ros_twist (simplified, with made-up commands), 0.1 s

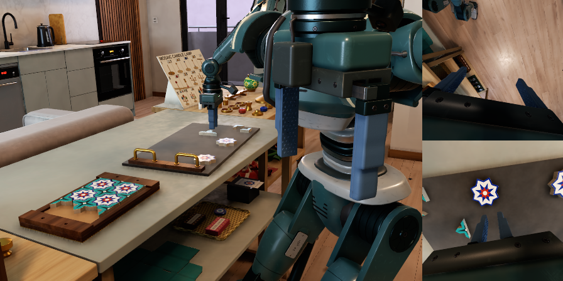R 49 -607 83, 0 -1 -100, 62 79 0, 22. L 357 472 339, 0 0 -100, 0 100 0, 110. Base. Camera 589 792 479, -34 -89 -29, -93 36 -3

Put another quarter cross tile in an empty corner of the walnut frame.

right_twist: {linear: {x: -0.216, y: -0.184, z: -0.022}, angular: {x: 0.03, y: -0.05, z: -0.13}}
right_gripper: {position: 0.022}
left_twist: {linear: {x: 0.000, y: 0.000, z: 0.000}, angular: {x: 0.00, y: 0.00, z: 0.00}}
left_gripper: {position: 0.110}
cmd_vel: {linear: {x: 0.000, y: 0.000}, angular: {z: 0.00}}
